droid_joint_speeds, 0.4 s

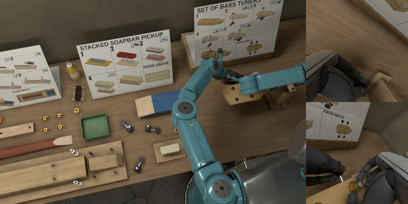R joints 98 10 -105 96 70 -107 145, 470 -86 151, 0 -2 -100, 50 -87 2, 16, tips 18 25 107, 19 69 108, 7 44 68. L joints 81 11 -95 55 129 -58 102, 521 -82 131, -25 -96 -12, -2 -12 99, 0, tips 15 -39 124, 23 -54 125, 6 -54 126. Torso joints 357. Base. Camera 57 445 1273, 36 -7 -93, -21 -98 0

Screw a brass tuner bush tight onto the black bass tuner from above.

[0.24, 0.53, -0.24, 0.77, -0.66, 0.90, -1.20, 0.84, 0.000, 0.000, 0.000, 0.000, 0.000, 0.000, 0.000, -0.002, 0.008, 0.02, 0.01, 0.00, 0.03, 0.00, 0.00, 0.02, 1.00, 0.000, 0.000, 0.000, 0.000, 0.000, 0.000, 0.000, 0.000, 0.000, -0.007, 0.000, 0.000, 0.000]
